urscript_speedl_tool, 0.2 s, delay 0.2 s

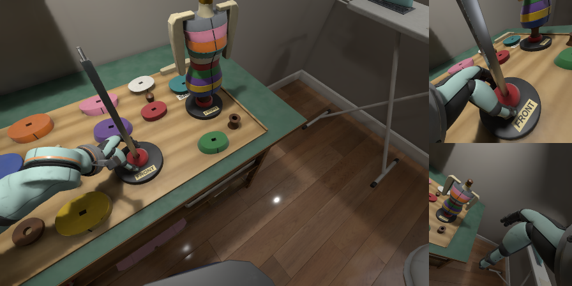R 279 46 309, -6 98 16, -32 -17 93, 81, tips 13 -10 103, 18 89 104, 3 89 105. L -185 464 267, 46 88 11, 24 0 -97, 56, tips 12 -4 104, 18 -73 106, 3 -72 105. Base. Head -14 43. Camera 509, 5 82 56, 100 -6 0

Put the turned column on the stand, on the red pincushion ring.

speedl(in_tool([0.000, 0.000, 0.000, 0.00, 0.00, 0.00]), a=5) # right
rq_move(0) # right
set_thumb([0.000, 0.000, 0.000]) # right
set_index([0.000, 0.000, 0.000]) # right
set_middle([0.000, 0.000, 0.000]) # right
speedl(in_tool([-0.003, 0.002, -0.116, 0.00, 0.00, 0.00]), a=5) # left
rq_move(35) # left
set_thumb([0.000, 0.000, 0.000]) # left
set_index([0.000, 0.000, 0.000]) # left
set_middle([0.000, 0.000, 0.000]) # left
set_base([0.000, 0.000, 0.00])
set_head([0.00, 0.00])
